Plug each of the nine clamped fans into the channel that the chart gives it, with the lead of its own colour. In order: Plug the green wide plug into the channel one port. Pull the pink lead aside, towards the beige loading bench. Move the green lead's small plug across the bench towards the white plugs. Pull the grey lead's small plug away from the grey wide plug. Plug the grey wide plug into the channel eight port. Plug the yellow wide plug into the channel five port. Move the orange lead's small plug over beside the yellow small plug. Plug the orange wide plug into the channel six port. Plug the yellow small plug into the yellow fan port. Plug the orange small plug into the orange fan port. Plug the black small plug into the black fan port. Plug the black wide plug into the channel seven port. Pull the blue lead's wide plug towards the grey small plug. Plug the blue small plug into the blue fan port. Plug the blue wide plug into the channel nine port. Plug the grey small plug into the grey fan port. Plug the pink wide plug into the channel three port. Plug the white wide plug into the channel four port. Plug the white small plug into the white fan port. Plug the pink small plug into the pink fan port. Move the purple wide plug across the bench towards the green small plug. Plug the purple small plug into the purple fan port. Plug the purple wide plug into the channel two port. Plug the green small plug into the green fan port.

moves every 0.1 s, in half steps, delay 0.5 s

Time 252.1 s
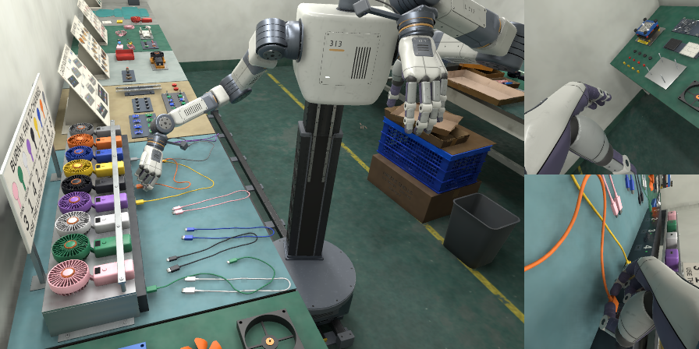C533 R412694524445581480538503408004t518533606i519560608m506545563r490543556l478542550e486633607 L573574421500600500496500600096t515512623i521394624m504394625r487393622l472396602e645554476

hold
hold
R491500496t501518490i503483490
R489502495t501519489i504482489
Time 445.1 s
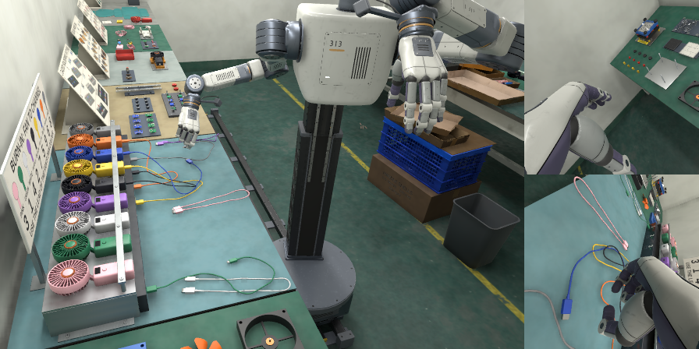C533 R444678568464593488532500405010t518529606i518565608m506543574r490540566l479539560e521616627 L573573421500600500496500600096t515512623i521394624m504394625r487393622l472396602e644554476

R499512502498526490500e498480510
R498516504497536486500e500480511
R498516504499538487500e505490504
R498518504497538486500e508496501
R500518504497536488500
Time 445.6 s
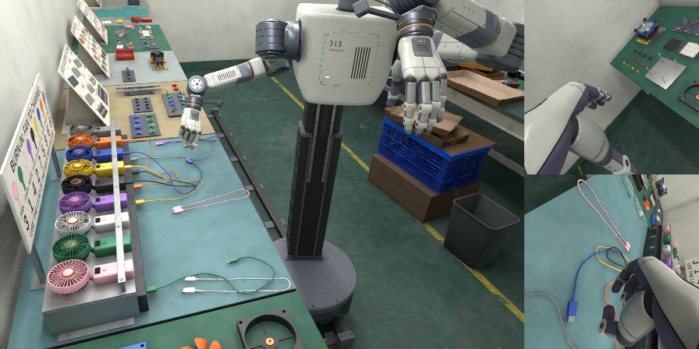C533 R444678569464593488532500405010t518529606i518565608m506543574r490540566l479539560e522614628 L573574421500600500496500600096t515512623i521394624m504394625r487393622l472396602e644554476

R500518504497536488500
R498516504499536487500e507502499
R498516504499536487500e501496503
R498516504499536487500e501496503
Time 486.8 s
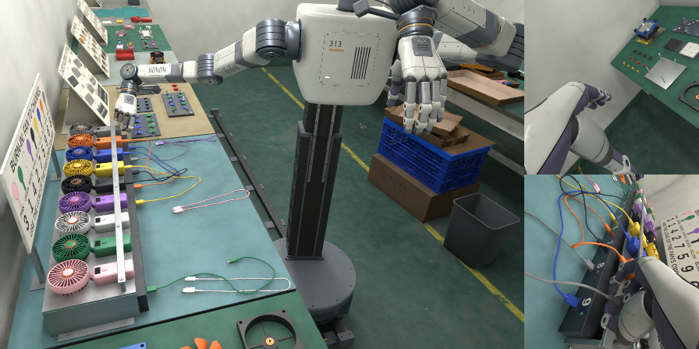C533 R383675588471593480531489406001t518536606i519559608m507545563r490543556l478542551e463617605 L573574421500600500496500600096t515512623i521394624m504394625r487393622l472396602e644554476

Rt501514493i503485491
hold
hold
Ri502485490
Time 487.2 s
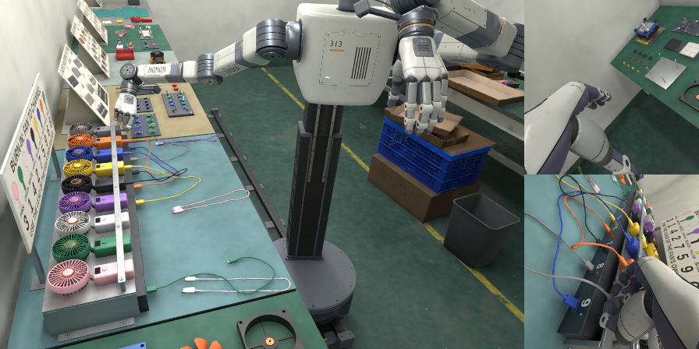C533 R383675587471593480531489406001t519536606i518559608m507545563r490543556l478542551e462617604 L573574421500600500496500600096t515512623i521394624m504394625r487393622l472396602e644554476

hold
Rt500516491i502483488
R496502500504502502500t500517490
Ri503482488
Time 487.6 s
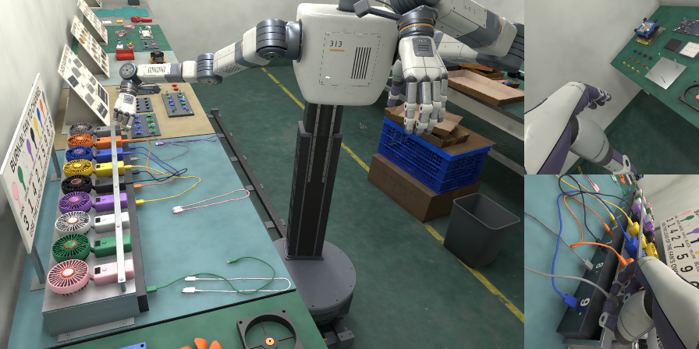C533 R382674587470593480531489406001t520536606i520559608m507545563r490543556l478542551e462617604 L573574421500600500496500600096t515512623i521394624m504394625r487393622l472396602e644554476

R496500498505500502500i503482488
R494500498506500502500
R495500498507500503500
R492500499504500502500
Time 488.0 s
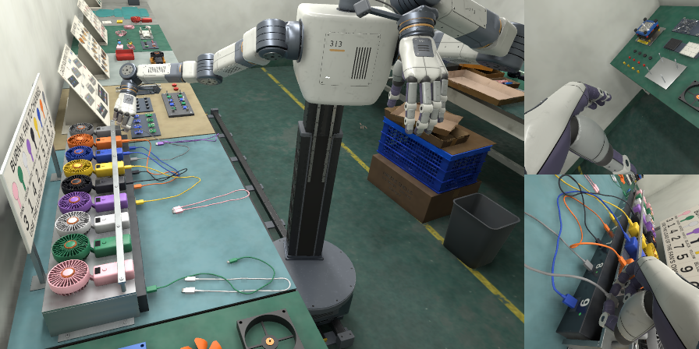C533 R382674587470593480531489406001t520536606i519559608m507545563r490543556l478542551e462617604 L573574420500600500496500600096t515512623i521394624m504394625r487393622l472396602e644554476

R491500500496500498500
R489500500
hold
hold
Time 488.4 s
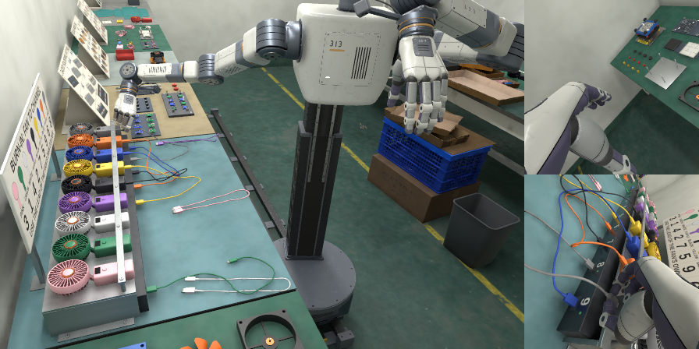C533 R382674587469594483531493405001t520536606i518559608m507545563r490543556l478542551e463617605 L573574421500600500496500600096t515512623i521394624m504394625r487393622l472396602e644554476

R490502498502500501500
hold
hold
hold
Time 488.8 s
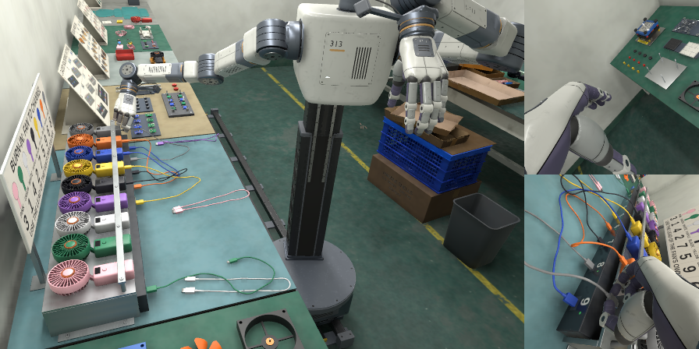C533 R382674587470594482531492405001t520536606i518559608m507545563r490543556l478542551e463617605 L574574421500600500496500600096t515512623i521394624m504394625r487393622l472396602e644554476

R489502500506498502500t499517490i504481487
R489502500509496504500t499518490
R489502500499502502500i504481486
R490502498488510497500t499518489
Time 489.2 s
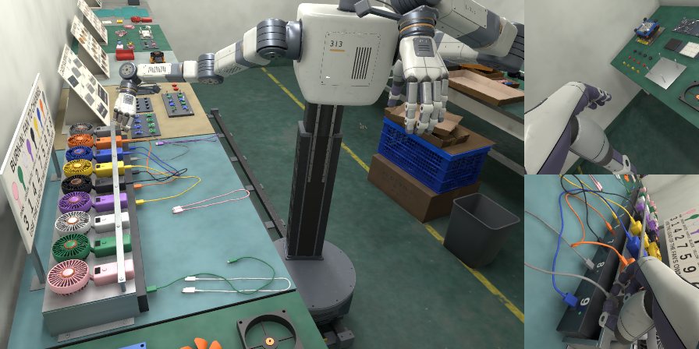C533 R382674587470594483532493405001t520536606i518559608m507545563r490543556l478542551e463617605 L574574421500600500496500600096t515512623i521394624m504394625r487393622l472396602e644554476

R490502498496504498500
R488502497509494504500
R488502497509494504500
R488502497500502500500
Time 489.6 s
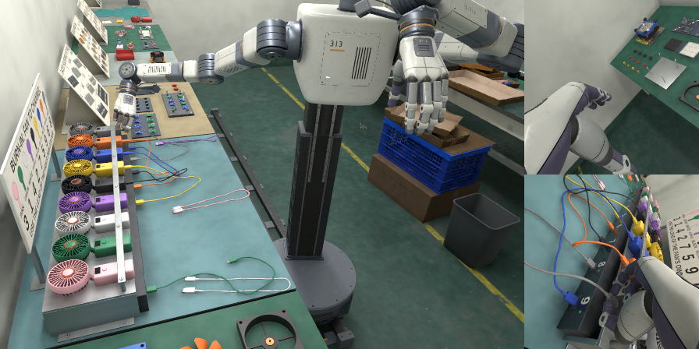C533 R382674587469594485533496406001t520536606i519559608m507545563r490543556l478542551e463617605 L574574421500600500496500600096t515512623i521394624m504394625r487393622l472396602e644554476

R490502498
hold
hold
hold
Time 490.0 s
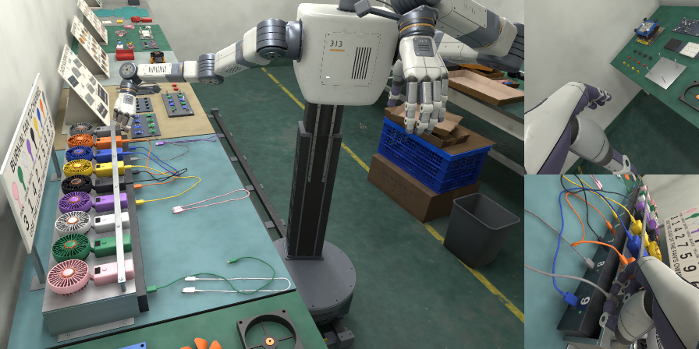C533 R382674587469594484532495405001t519536606i519559608m507545563r490543556l478542551e463617605 L574574421500600500496500600096t515512623i521394624m504394625r487393622l472396602e644554476

R494500499
R498500499t500514492i503485490
Rt500505498i501494497
R497500501t500499500i500501500
